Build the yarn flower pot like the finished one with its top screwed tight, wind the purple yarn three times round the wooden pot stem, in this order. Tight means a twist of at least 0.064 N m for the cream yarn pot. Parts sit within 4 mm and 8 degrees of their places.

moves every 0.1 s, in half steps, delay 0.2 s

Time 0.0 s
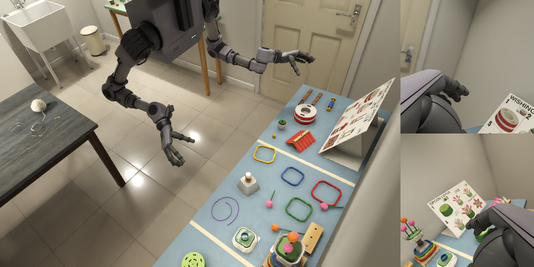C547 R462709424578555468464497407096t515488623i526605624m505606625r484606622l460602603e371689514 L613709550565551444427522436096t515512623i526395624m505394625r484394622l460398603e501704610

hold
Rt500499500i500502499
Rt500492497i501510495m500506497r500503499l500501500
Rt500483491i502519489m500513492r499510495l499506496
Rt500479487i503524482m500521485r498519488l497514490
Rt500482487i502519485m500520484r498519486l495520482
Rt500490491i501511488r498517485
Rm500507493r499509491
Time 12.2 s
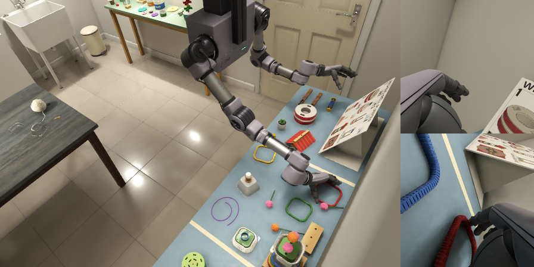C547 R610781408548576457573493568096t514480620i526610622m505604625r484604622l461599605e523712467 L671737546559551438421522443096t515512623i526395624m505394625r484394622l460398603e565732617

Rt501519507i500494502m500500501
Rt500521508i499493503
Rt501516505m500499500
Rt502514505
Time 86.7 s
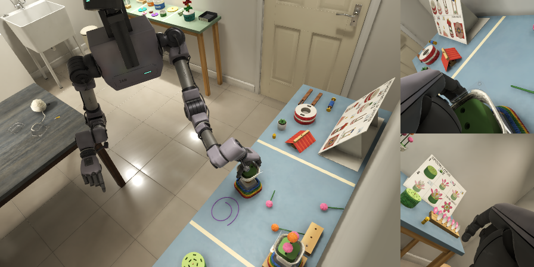C547 R367730402507586450543452424032t515514625i523579626m505543574r489540566l473537559e329735514 L526750424488599497417488445091t515516621i525408626m505411626r486412622l464414609e471706482

L498506499502536501500i502504501m501516498l494502500
L498506499500540500500t499490502i502504501m501515498l494502500
L498508499500540500500i502504501m501515498l494502500
L498508499500542500500i502506501m501515498l494502500
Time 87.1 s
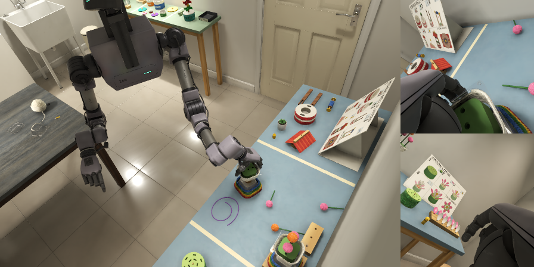C547 R367730402507586450543452424032t515514625i523579626m505543574r489540566l473537559e329735514 L526750423487599500407488466091t515516621i525408626m505411626r486412622l464414608e469710486

L498506499500542500500i502506501m501515498l494501500
L498506499500542500500i502506501m501515498l494501500
L498508499500540500500i502506501m501515498l494501501
L497506500500542500500i502506501m501515498l495502501
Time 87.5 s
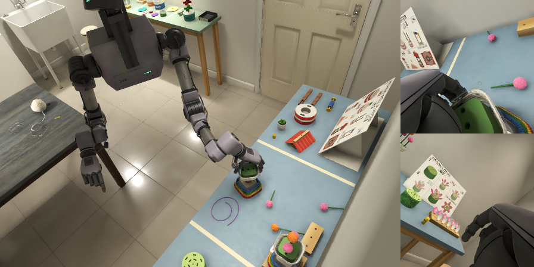C547 R367730402507586450543452424032t515514625i523579626m505543574r489540566l473537559e329735514 L526750423488599504401488494091t515516621i525408626m505411626r486412622l464414608e468715490

L497506500500542500500i502506500m501516498l495502500
L497508500501542498500i502507500m501515498l495502500
L497508500500540500500i502506501m501515498l494501500
L497506500502540501500i502505501m501515498l494501500
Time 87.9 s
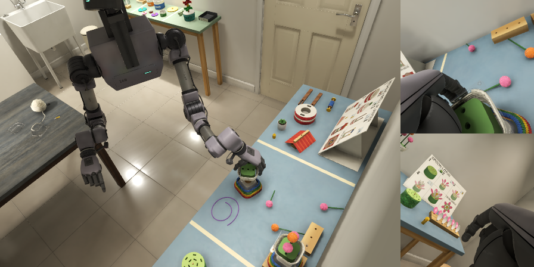C547 R367730402507586450543452424032t515514625i523579626m505543574r489540566l473537559e329735514 L526750423490599507403489522091t515516621i525409626m505412626r486412622l464415608e468718494

L497506500502542501500i502505501m501515498l494502500
L497508500500542500500i502506501m501515498l495502500
L496506502500540500500i502506501m501515498l494501500
L496506502500540500500i502506501m501516498l494501500
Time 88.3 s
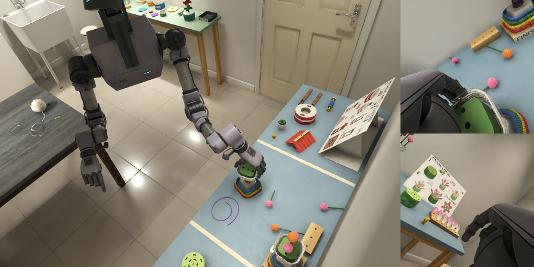C547 R367730402507586450543452424032t515514625i523579626m505543574r489540566l473537559e329735514 L526750422492599510413488548091t515516621i525408626m505412626r486412622l464415608e469720498

L496508502500542500500i502507500m501514498l494501500
L498506503500542500500i502507500m501515498l495502500
L496506502500542500500i502506501m501515498l495502500
L496506502500542500500i502505501m501515498l495501500
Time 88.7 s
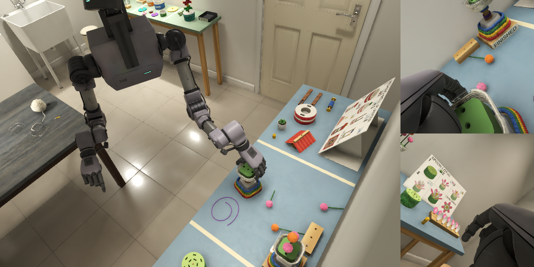C547 R367730402507586450543452424032t515514625i523579626m505543574r489540566l473537559e329735514 L526750422495599511431489571090t516516621i525409626m505411626r486412622l464415608e471722501

L498506503500542500500i502505501m501515498l495501501
L498506503500540500500i502507501m501515498l495501501
L498506503500540500500i502506501m501515498l495502500
L498506503500542500500t497490502i502506501m501515498l495502500
